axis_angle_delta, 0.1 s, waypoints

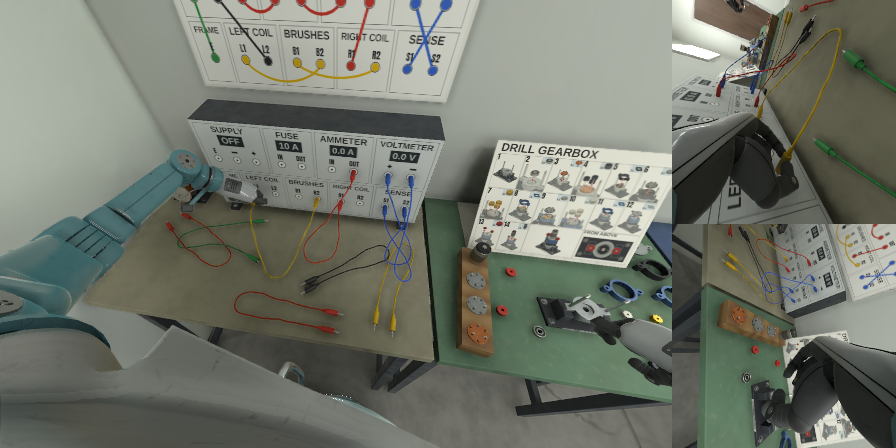R 376 -371 163, 30 -26 -92, 66 75 0, 11, tips 18 28 106, 17 66 108, 6 43 74. L 525 451 67, 48 10 -87, -21 98 0, 2, tips 17 -34 106, 18 -57 108, 6 -45 63. Base. Head 21 51. Camera 110 28 618, 59 23 -77, 36 -93 0

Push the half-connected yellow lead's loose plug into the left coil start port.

right position: 0.0 0.0 0.0; rotation: 0.06 -0.06 1.00 0.9; gripper: 1.1; thumb: 0.0 0.0 0.0; index: 0.0 0.0 -0.1; middle: 0.0 0.0 0.0
left position: 0.0 0.1 0.1; rotation: 0.22 -0.19 0.96 0.5; gripper: 0.0; thumb: 0.1 -0.6 -0.3; index: 0.1 0.5 -0.3; middle: 0.0 0.0 0.0
base: 0.0 -0.1 0.0
